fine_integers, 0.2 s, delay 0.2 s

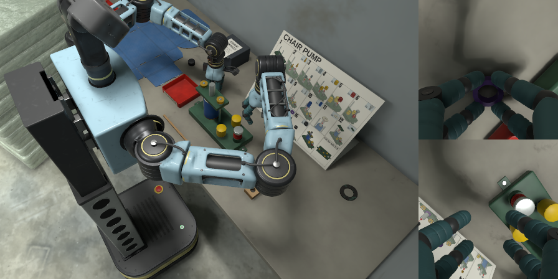R 454 -180 160, 0 0 -100, -82 58 0, 35, tips 19 -26 131, 19 26 131, -19 25 131, -19 -25 131. L 478 109 21, 0 0 -100, -76 -66 0, 6, tips 19 11 130, 19 -12 130, -19 -12 130, -19 11 130. Base. Camera -39 -632 999, 31 46 -83, 84 -55 0
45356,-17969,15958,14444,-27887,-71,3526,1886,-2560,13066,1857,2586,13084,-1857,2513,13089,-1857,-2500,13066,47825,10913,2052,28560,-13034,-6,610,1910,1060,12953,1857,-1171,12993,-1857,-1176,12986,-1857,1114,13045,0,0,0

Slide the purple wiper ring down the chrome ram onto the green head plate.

45302,-17966,15993,14443,-27887,-46,3480,1891,-2554,13069,1857,2492,13084,-1857,2522,13083,-1857,-2477,13073,47290,10265,11898,27751,-14659,4,0,1836,528,12734,1857,-182,12555,-1857,-165,12550,-1857,52,12574,1,-1,0
